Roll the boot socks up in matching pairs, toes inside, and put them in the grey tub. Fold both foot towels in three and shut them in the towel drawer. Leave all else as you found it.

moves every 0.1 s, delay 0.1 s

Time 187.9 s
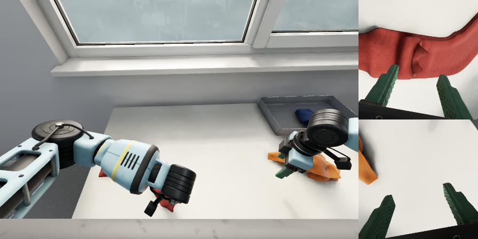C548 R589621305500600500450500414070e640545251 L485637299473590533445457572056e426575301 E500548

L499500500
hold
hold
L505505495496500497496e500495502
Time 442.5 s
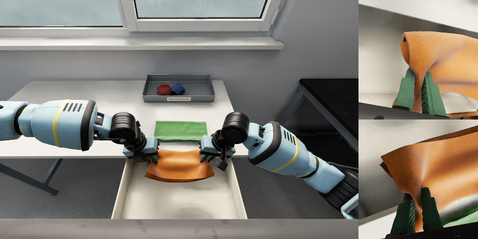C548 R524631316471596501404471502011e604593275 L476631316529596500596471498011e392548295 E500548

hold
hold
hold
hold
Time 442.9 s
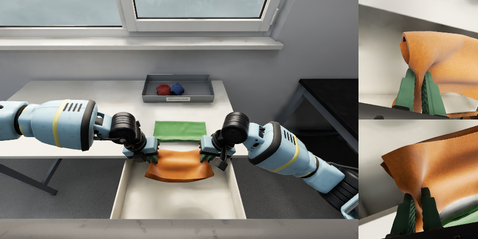C548 R524631316472596501404472502011e604593275 L476631316529596500596471498011e392548295 E500548

hold
hold
R500503500 L500502500
R500518498 L500514498
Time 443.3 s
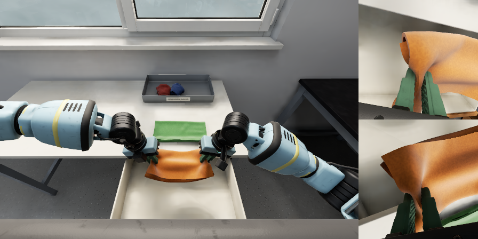C548 R524631316471596501404471501011e604593275 L476631316529596500596471498011e392549295 E500548

R500535496 L500528497
R500543495 L500534497
R500543496 L500534497
R500538497 L500534496501500500500
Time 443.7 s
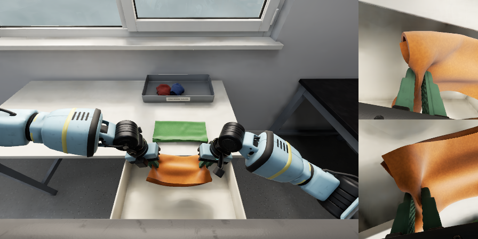C548 R524646314472596501404472502011e603599269 L476642315529596499596471498011e395556295 E500548

R500532499 L499533497
R501527500 L500530499e509515501
R501523502 L500527501500500500500
R500520503 L500526502
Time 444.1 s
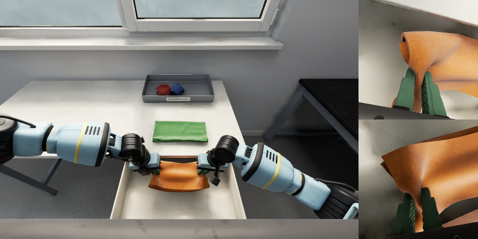C548 R524658314472596501404472501011e602602267 L476655314528596500596472498011e397562295 E500548

R499519503 L499525502
R500517505 L499522505
R501516506 L500519507
R500515507 L500517508
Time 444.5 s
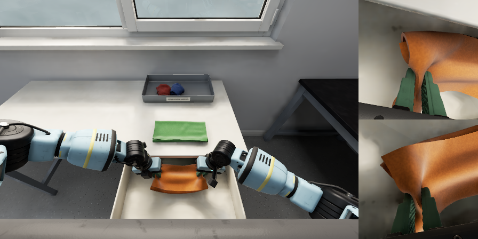C548 R524667316471596501404471501011e599604266 L476666315528596500596472498011e401569295 E500548

R500514506 L500515508
R500508504 L500509505
hold
L500500500
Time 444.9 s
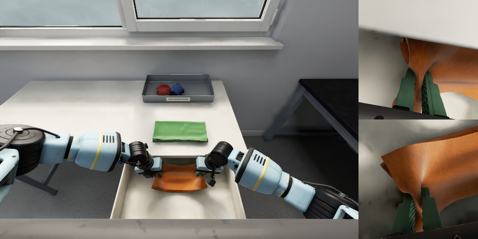C548 R524672318471596501404471501011e596605267 L476672318528596500596472498011e404573295 E500548

hold
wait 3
L499500500
hold
hold
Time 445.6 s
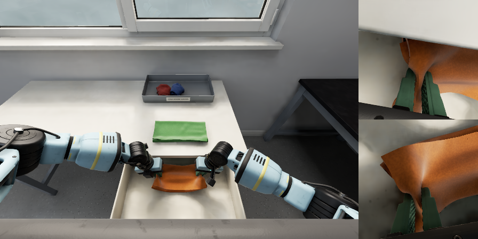C548 R524672318471596501404471501011e596605267 L476672318528596500596472498011e404573295 E500548

hold
R501512501 L500511501
R501523501500500499500e494503501 L500522502500500501500
R501522500 L500522501
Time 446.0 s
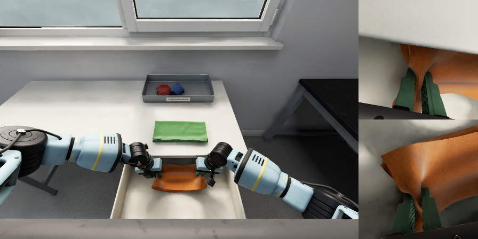C548 R524676318472596501404472502011e596606267 L476675319528596500596472498011e404574295 E500548

R501513502 L500513501
R500510500 L500509500
R500509499 L500509500
R500505500
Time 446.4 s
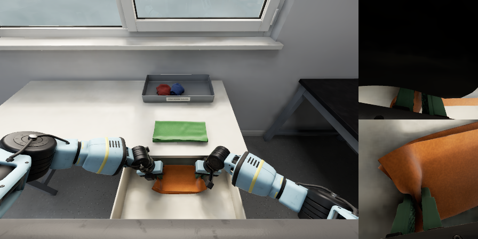C548 R525682319472596501404472502011e593607267 L476682319528596500596472498011e408579294 E500548

L500502500
hold
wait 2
R500503500 L499503500
R500506500 L499506500
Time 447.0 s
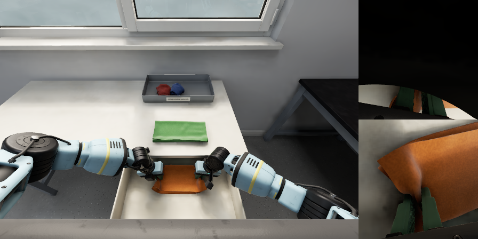C548 R525682319472596501404472502011e593607267 L476682319528596500596472498011e408579294 E500548

L500505499
hold
hold
hold
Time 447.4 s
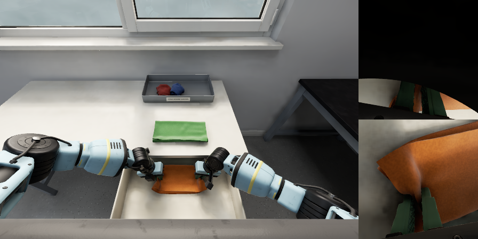C548 R525683319472596501404472502011e592607267 L476683319528596500596472498011e408580294 E500548

R502502500500500500510 L498501500500500500510
R504501500499500499517 L496501500499500501517
R505500500499500496500 L494501500499500504500
R505500501500500493510 L495500501500500506510
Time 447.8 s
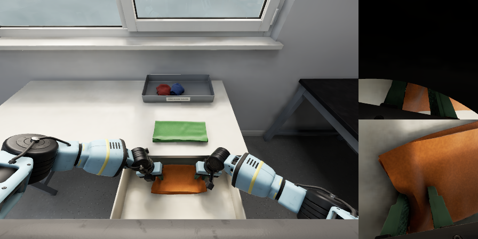C548 R526684319473596500404473502028e593607266 L474684318527596499596473498028e408580294 E500548

R505500500500500493500 L494500501501500507500
R506500500500500493510 L494500500500500507510
R506500500500500494500 L495500500500500506500
R505500500500500495510 L495500500500500505510
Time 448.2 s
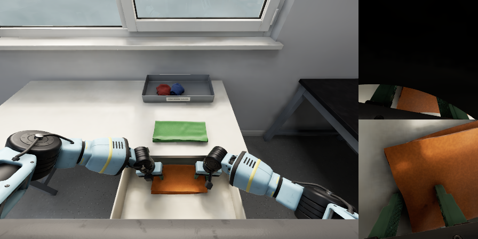C548 R528684319484599500401484502048e592607268 L472684319517599499599483498048e410578295 E500548

R505500500500499496500 L494500500500500505500
R505500500500500497508 L494500500500500503508
R505500500500500498500 L494500500500500502500
R505499500500500498500 L495499500500500502500
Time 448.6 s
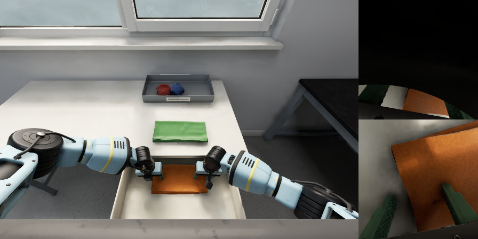C548 R531684319489599500401489502066e591606269 L469683319511599500599489498067e411577296 E500548

R503494500 L497494500e500492503
R501488499 L499488500
R500486500 L500485501
R500485499500500500497 L500485499500500500497
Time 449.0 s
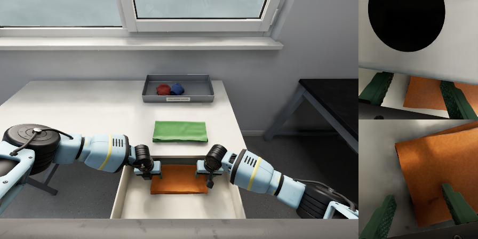C548 R532680319490600500400490502066e593605269 L468679319510600500599490498066e409574297 E500548

R500475495 L501475495
R500465490 L501465490
R500460488 L500460488
R500462488e514490504 L500463488
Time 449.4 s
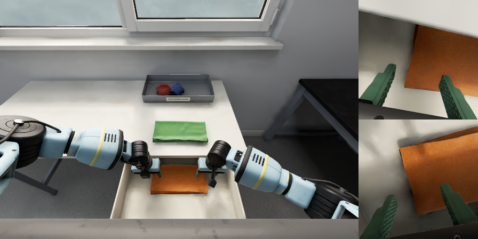C548 R531666315490600501401490502063e598602269 L468666315510600500599490498063e404565298 E500548

R500477493 L500477493
R500493497
L500499500
hold
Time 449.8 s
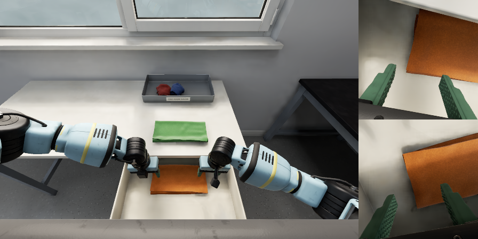C548 R531660313490600501400490502063e601600269 L468659313510600500599490498063e401561298 E500548

L500500500
hold
hold
R499500500
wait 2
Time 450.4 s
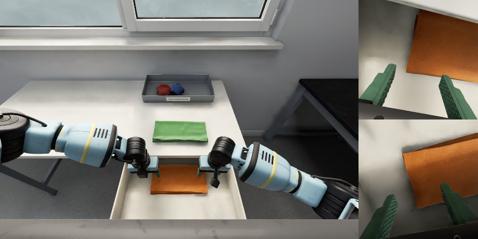C548 R531660313490600500401490502063e601600270 L468659313510600500599490498063e401561298 E500548

hold
R499482506500500501497 L503487505500500500497
R499464512499500502495 L506473511500500499500
R499457515499500502500 L507466513500500498500
